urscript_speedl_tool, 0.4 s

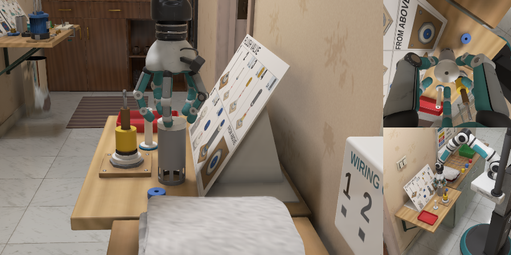R -36 271 861, 0 100 0, -92 0 40, 68, tips 0 -42 146, 40 -13 146, 25 33 146, -25 34 146, -41 -13 146. Camera 1157, 1 33 94, 100 -2 0

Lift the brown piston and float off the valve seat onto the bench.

speedl(in_tool([-0.018, 0.138, -0.146, 0.00, 0.00, -0.07]), a=5)
rq_move(146)
set_thumb([0.000, 0.000, 0.000])
set_index([0.000, 0.000, 0.000])
set_middle([0.000, 0.000, 0.000])
set_ring([0.000, 0.000, 0.000])
set_little([0.000, 0.000, 0.000])
